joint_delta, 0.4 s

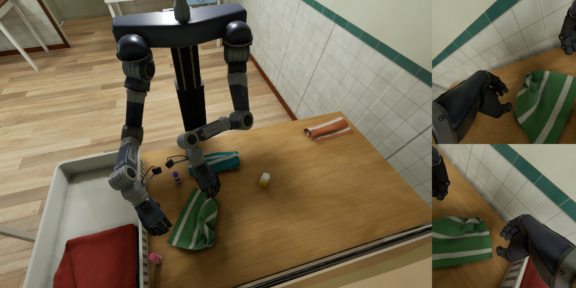R joints 36 39 -35 75 46 -66 -25, 620 -233 969, 12 15 -98, 90 39 17, 23, tips 15 28 124, 21 66 125, 4 66 125, -13 66 122, -27 69 109. L joints -13 45 -52 75 -11 -93 81, 548 -59 967, 18 -2 -98, -91 -38 -16, 24, tips 15 -28 125, 21 -66 126, 4 -66 126, -12 -66 122, -27 -69 110. Torso joints 670. Base. Camera 864 -91 1733, -58 15 -80, 26 97 -1

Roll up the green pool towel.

R489506498490500506503501t500500499i500500500m500500500r500501500l500501500 L499504497493497499511499t500500500i500500500m500499499r500500500l500499500
